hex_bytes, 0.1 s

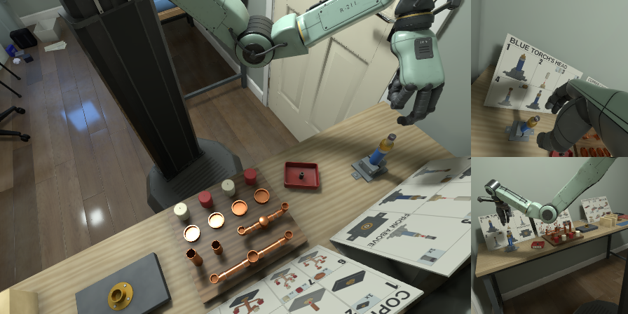R 362 450 427, 0 100 0, 9 0 -100, 54, tips 19 19 149, 31 92 150, 8 93 150, -13 49 79. Base. Camera 689, -5 83 55, 100 6 0

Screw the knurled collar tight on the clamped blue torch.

7FB7EC8017F97F87F9878800800800800800800800800800800800800800800800
